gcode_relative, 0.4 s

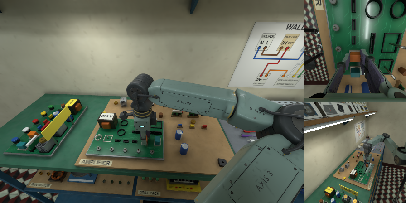R 560 60 59, 0 0 -100, 100 0 0, 27. Base. Head 4 38. Camera 242 6 503, 79 5 -62, 7 -100 0

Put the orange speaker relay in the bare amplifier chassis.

G91 G1 X0.0 Y0.0 Z0.0 A0.0 B0.0 C0.0 S37.1
